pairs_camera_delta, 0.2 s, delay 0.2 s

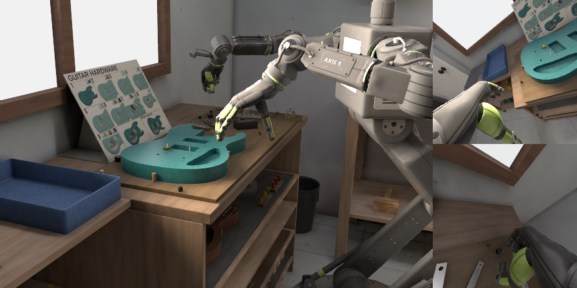R -33 -201 1924, -1 96 28, -33 -27 90, 19, tips 17 23 106, 17 70 108, 7 43 74, -10 40 66, -21 39 59. L 70 -21 1136, -2 96 29, 100 4 -7, 96, tips 15 12 123, 21 -106 124, 4 -106 125, -13 -107 122, -28 -104 102. Base. Camera 496, 1 -96 -29

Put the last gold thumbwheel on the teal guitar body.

R: position x=+25 y=-35 z=+115 rotation rx=+0.0 ry=+6.6 rz=+2.4 thumb thumb_x=+0 thumb_y=+0 thumb_z=+0 index index_x=+0 index_y=+0 index_z=+0 middle middle_x=+0 middle_y=+0 middle_z=-1 ring ring_x=+0 ring_y=+0 ring_z=+0 little little_x=+0 little_y=+0 little_z=+0 | L: position x=+0 y=+0 z=+0 | base forward=+0 left=+0 turn_left=+0.0
